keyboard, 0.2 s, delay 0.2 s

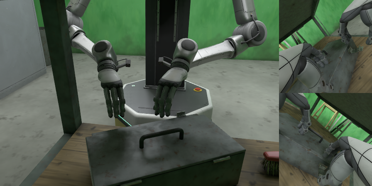R -76 357 643, 8 94 -34, 22 -35 -91, 52, tips 13 16 134, 25 84 135, 6 85 135, -11 86 131. L 73 350 638, -15 94 -31, 41 34 85, 53, tips 13 -16 134, 25 -85 136, 7 -86 139, -11 -86 131. Camera 506, -1 41 91, 100 1 0

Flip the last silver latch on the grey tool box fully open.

R> d34 f9 s13 q5 x1 L> d23 f3 w11 q6 x1
